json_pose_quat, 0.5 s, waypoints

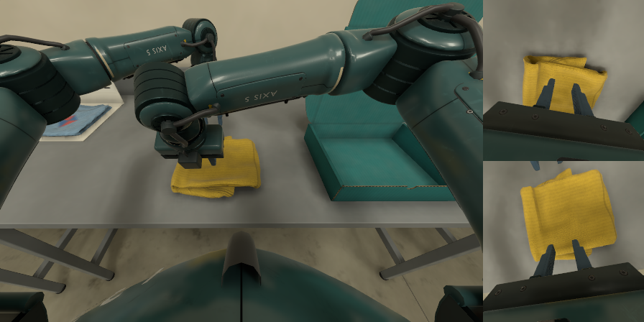R 388 89 103, 43 0 -90, 1 -100 1, 34. L 556 87 104, -5 -2 -100, 1 -100 2, 34. Base. Head 0 45. Camera 111 0 380, 71 0 -71, 0 -100 0
{"right": {"position": [0.388, 0.089, 0.103], "rotation": [0.002, 0.976, 0.007, 0.219], "gripper": 0.034}, "left": {"position": [0.556, 0.087, 0.104], "rotation": [0.012, 1.000, 0.003, -0.023], "gripper": 0.034}, "base": [0.000, 0.000, 0.000], "head": [-0.001, 0.787]}

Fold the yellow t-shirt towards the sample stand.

{"right": {"position": [0.397, 0.015, 0.092], "rotation": [0.008, 0.978, 0.007, 0.209], "gripper": 0.037}, "left": {"position": [0.564, 0.013, 0.094], "rotation": [-0.001, 0.999, 0.000, -0.035], "gripper": 0.037}}
